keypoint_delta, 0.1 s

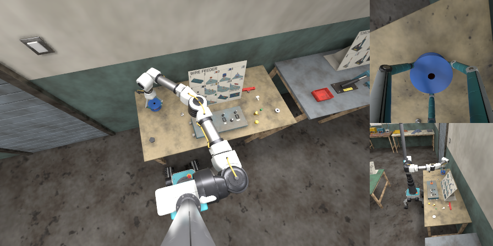R -241 956 522, 0 100 0, 60 0 80, 61, tips 0 -39 198, 30 18 199, -31 19 199. Base. Camera 976, 0 93 36, 100 0 0

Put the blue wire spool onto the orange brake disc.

R500500500509499513488500485t500531492i456474481m544474482 B500500500
